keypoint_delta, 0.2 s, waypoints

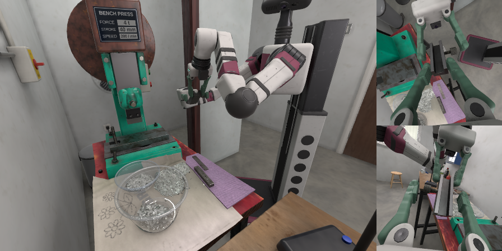R 29 183 745, 31 -13 -94, -95 0 -31, 86. L 29 154 704, -12 90 41, 95 -1 31, 32. Camera 393, -2 40 92, 100 4 0

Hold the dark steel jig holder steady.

R500499501 L501499500468499490530499510
